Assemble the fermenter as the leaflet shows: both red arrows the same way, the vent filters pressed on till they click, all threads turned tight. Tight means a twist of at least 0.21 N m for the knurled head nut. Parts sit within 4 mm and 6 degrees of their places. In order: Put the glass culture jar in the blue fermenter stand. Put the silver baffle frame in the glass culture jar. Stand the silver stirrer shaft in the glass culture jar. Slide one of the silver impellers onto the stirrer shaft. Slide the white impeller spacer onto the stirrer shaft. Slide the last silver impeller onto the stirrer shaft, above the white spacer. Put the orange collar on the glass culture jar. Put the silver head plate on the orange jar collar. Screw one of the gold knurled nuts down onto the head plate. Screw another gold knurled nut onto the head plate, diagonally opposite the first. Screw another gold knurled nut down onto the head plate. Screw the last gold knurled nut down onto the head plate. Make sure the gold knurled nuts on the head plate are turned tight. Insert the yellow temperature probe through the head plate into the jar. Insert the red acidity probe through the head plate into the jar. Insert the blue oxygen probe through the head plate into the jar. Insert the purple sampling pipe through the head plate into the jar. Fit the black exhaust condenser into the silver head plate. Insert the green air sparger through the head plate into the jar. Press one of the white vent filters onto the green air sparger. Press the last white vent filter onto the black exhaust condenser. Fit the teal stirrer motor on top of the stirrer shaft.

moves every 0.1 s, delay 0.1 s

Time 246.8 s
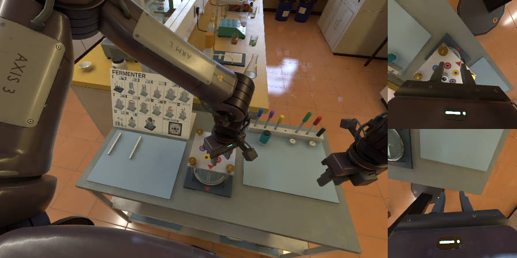C551 R594624298500600500600500506034e624534234 L521632322500600499414500448041e460516315

L484500502500465500500
L484500502500465500500
L484500502500465500500
L484500503500465500500
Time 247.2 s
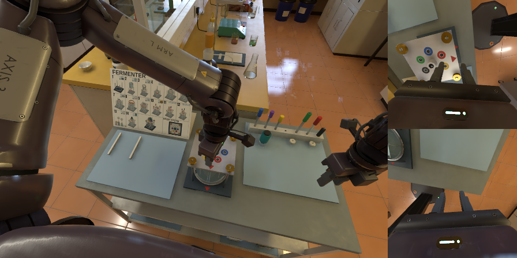C551 R594624298500600500600500506034e624534234 L514632323500600500454500411041e451520318

L484500503500465500500
L484500502500465500503e486506502
L484499502500465500500
L484499503500465500500
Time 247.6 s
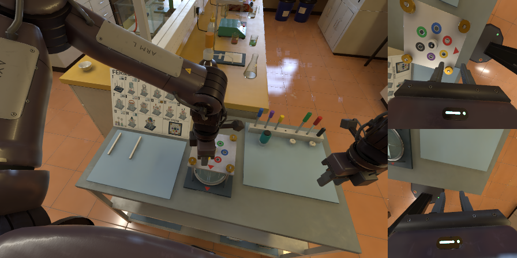C551 R594624298500600500600500506034e624534234 L508632324500600500507500400041e444523320

L484500502500466500500
L485501502500467500500
L487507502500472501500
L490512501500480501500
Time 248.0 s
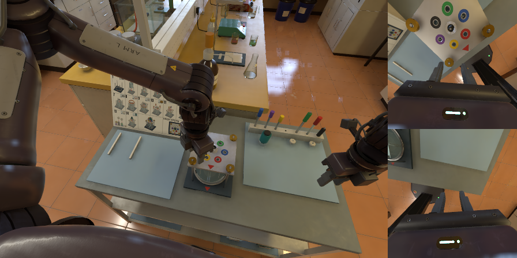C551 R594623298500600500600500506034e624534234 L501632326500600500556500417044e436526320

L494516500500490500500
L498518500e505510504
L499518499e507509504
L500514499e507507503
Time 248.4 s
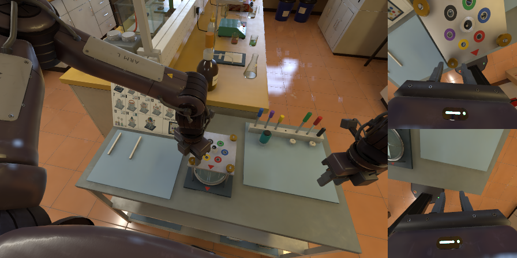C551 R594623298500600500600500506034e625534234 L499639327500600500571500430044e435531322

L499508499
L499502499
hold
hold
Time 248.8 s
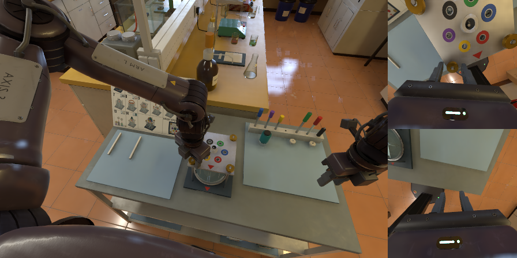C551 R594624298500600500600500506034e624534234 L499643326500600500571500429044e437533323

L499499500500500500460
L499499500500500500460
L499499499500500500460
hold
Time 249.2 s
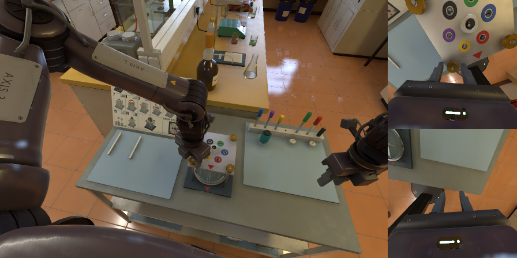C551 R594623298500600500600500506034e624534234 L499643327500600500571500429037e437533323

L499500499500500500471
hold
L499500499500504500500
L499500499500524500500
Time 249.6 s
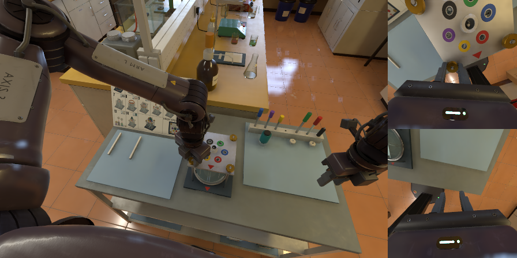C551 R594623298500600500600500506034e624534234 L499643327500600500570500429027e437533323

L499500499501546499500
L499500499500556499500e503496499
L499500499500558500500e502500500
L499500499500558500500e501503501
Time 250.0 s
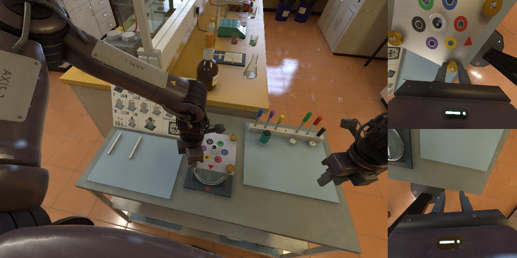C551 R594623298500600500600500506034e624534234 L499643327500600500520500402027e438530322

L499500499500558500500
L499500499500558500500e501501501
L499500499500555500500
L498500499500535500500
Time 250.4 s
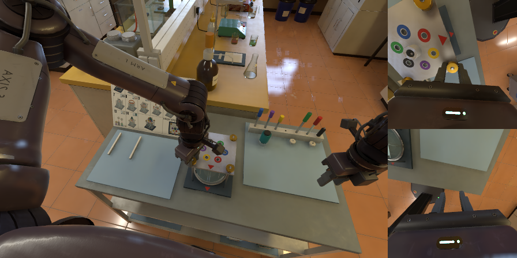C551 R594624298500600500600500506034e624534234 L499643327500600500430500429028e438531322

L499500499500513500500
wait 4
L499499499500501500512
hold
hold
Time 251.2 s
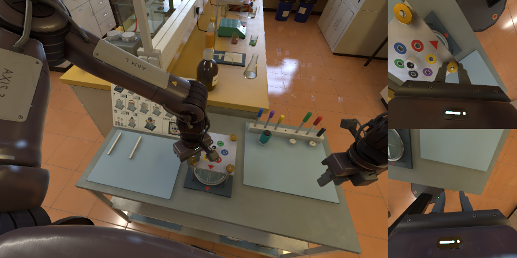C551 R594624298500600500600500506034e624534234 L499643327500600500417500445026e439529322

hold
hold
hold
hold
